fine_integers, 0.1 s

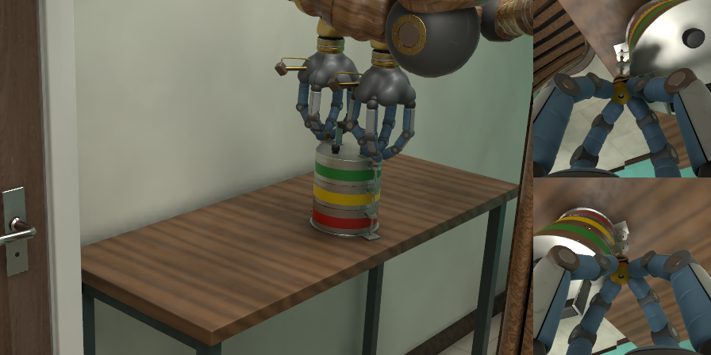R 585 -239 191, 0 0 -100, 17 -99 0, 17, tips 0 -20 176, 18 5 175, 5 17 175, -19 4 175. L 415 -192 192, 0 0 -100, 98 20 0, 16, tips 0 20 177, 20 -6 176, -5 -15 175, -15 6 175. Camera -506 1327 711, 59 -74 -32, -77 -63 4
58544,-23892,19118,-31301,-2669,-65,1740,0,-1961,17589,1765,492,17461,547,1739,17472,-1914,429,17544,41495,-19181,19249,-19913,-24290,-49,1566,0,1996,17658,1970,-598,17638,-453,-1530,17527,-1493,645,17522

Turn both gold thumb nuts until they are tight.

58508,-23770,19433,-31294,-2513,-51,308,50,-1019,17043,538,668,16750,-133,386,16721,-381,-387,16649,41621,-19122,19349,-18777,-25202,-23,152,-50,996,17059,226,360,16591,57,-133,16628,-43,-215,16623
